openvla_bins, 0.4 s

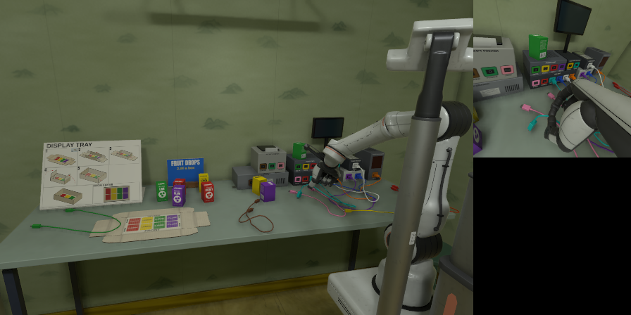R 350 141 1359, -37 81 46, 53 -23 82, 0, tips 25 59 155, 29 74 157, 9 64 89, -14 61 79, -31 60 72. Base. Camera 1391, 1 -96 -27

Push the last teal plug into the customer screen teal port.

113 142 120 130 99 119 1 128 128 128 128 128 128 128 128 128 128 128 128 128 128 128 128 128 128
